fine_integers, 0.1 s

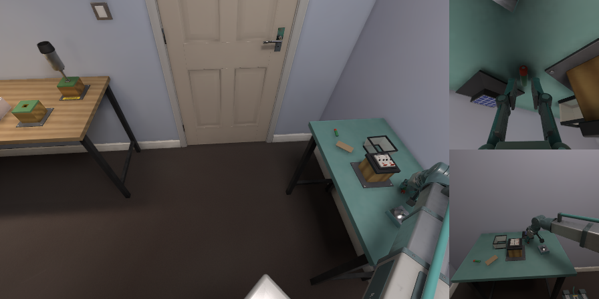R 864 4 37, 42 4 -91, -10 100 0, 23. Base. Camera 7 225 834, 43 45 -78, 72 -69 0
86358,387,3656,-1299,27024,292,2327,0,0,0

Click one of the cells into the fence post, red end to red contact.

86716,393,2004,-1309,27024,291,2328,-15,23,1
